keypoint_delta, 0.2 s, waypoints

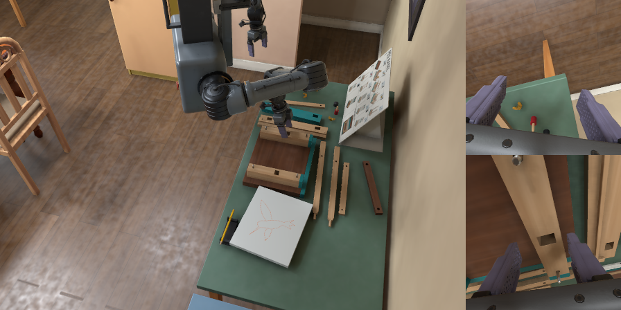R 214 1360 1330, 29 95 -8, 35 -2 94, 62. L 104 1293 1865, 8 100 -3, 67 -3 74, 94. Base. Camera 1464, -2 75 66, 100 2 0

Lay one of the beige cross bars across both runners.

R532480469474507509505500493 L500500499 B500500500
